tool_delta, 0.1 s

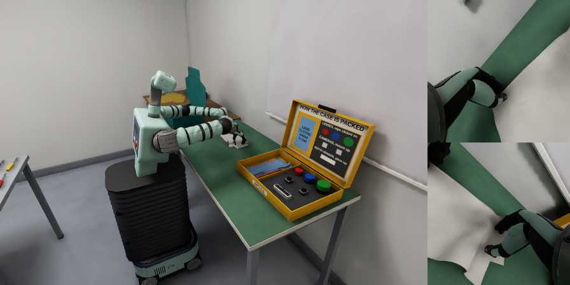R 147 742 1405, 0 100 0, 98 0 18, 38, tips 13 14 104, 18 64 105, 4 64 105. L 127 741 1584, 0 100 1, -91 0 -41, 0, tips 14 -35 103, 17 -47 104, 4 -48 104. Base. Camera 1556, -2 46 89, 100 4 0

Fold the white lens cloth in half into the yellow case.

R498505501500500497501t500501500i500501499m500501500 L500500500500500500499t501496499i499503499m500501500 B500500500
